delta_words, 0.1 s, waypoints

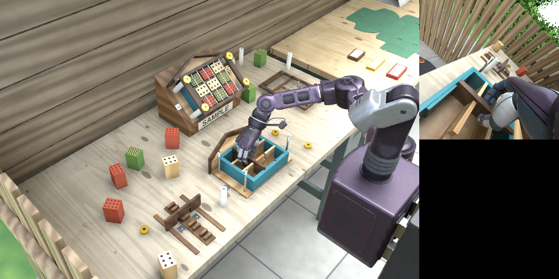R 130 1006 1005, 0 100 0, -68 0 -74, 26, tips 13 20 104, 19 59 105, 6 58 105, -8 34 55, -18 33 50. Base. Camera 1076, 0 67 74, 100 0 0

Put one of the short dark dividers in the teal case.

R up 18 cw 2 open 1t501498500i500500500m500500500r500500499l500500500 B500500500
